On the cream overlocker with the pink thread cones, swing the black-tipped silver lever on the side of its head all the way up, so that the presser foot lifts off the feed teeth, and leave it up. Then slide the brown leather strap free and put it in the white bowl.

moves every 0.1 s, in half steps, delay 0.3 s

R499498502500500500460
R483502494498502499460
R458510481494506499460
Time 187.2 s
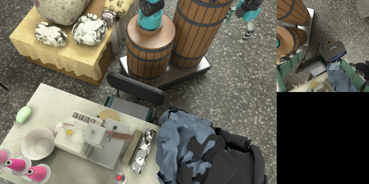C565 R618696424500600500542500409116

R434518471489510500500
R419524461485512500500
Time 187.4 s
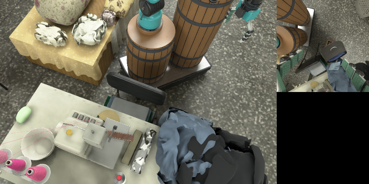C565 R618696423500600500541500409116

R410526457484514502460
R406526456484514502460
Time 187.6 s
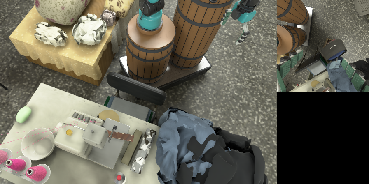C565 R613698421501600497539497408114

R406526456484514502460
R406526456484514502460
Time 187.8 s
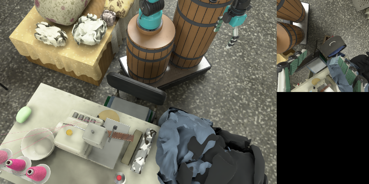C565 R603701416501600492534492406092

R404526455482514501460
R405526453482514501460
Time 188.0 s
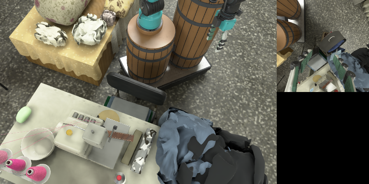C565 R593704411500599487529487405062

R405526453484514502500
R407526454484514502500
